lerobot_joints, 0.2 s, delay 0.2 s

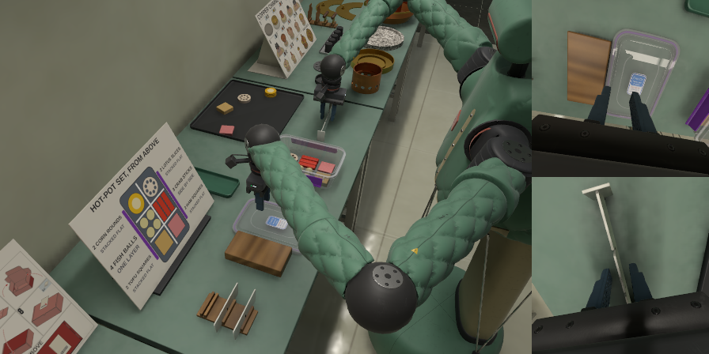R joints 113 61 -124 133 -92 72 -18, 562 -272 863, 0 0 -100, 100 -6 0, 28. L joints 104 65 -102 121 -85 87 47, 652 325 961, 0 0 -100, -14 -99 0, 30. Torso joints 583. Base. Camera 408 1195 1863, 19 -72 -67, -97 -26 0
{"right_j1.pos": 112.8, "right_j2.pos": 61.2, "right_j3.pos": -124.0, "right_j4.pos": 132.7, "right_j5.pos": -91.9, "right_j6.pos": 72.4, "right_j7.pos": -17.9, "right_grip.pos": 25, "left_j1.pos": 104.4, "left_j2.pos": 64.6, "left_j3.pos": -102.2, "left_j4.pos": 120.7, "left_j5.pos": -84.6, "left_j6.pos": 87.1, "left_j7.pos": 47.3, "left_grip.pos": 28, "t1.pos": 583.4, "forward.pos": 0.0, "left.pos": 0.0, "turn_left.pos": 0.0}

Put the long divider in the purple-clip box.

{"right_j1.pos": 112.9, "right_j2.pos": 61.2, "right_j3.pos": -124.0, "right_j4.pos": 132.7, "right_j5.pos": -91.8, "right_j6.pos": 72.5, "right_j7.pos": -17.9, "right_grip.pos": 0, "left_j1.pos": 104.4, "left_j2.pos": 64.6, "left_j3.pos": -102.2, "left_j4.pos": 120.7, "left_j5.pos": -84.6, "left_j6.pos": 87.1, "left_j7.pos": 47.3, "left_grip.pos": 28, "t1.pos": 583.4, "forward.pos": 0.1, "left.pos": -0.1, "turn_left.pos": 0.0}
